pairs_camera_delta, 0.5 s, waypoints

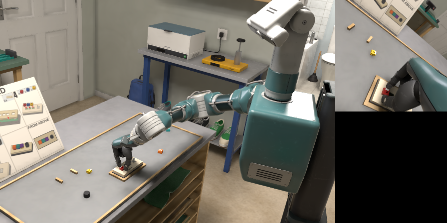R -164 188 1227, -10 90 43, -80 -33 50, 9, tips 15 26 125, 16 55 127, 6 45 65, -10 42 58, -22 41 53. Base. Camera 762, 8 -90 -43

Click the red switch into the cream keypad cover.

position x=+5 y=-4 z=-6 grip=+9 thumb thumb_x=+0 thumb_y=-3 thumb_z=-1 index index_x=-1 index_y=+13 index_z=-1 middle middle_x=+0 middle_y=-2 middle_z=+7 ring ring_x=+0 ring_y=-1 ring_z=+3 little little_x=+1 little_y=-2 little_z=+5 | base forward=+0 left=+0 turn_left=+0.0
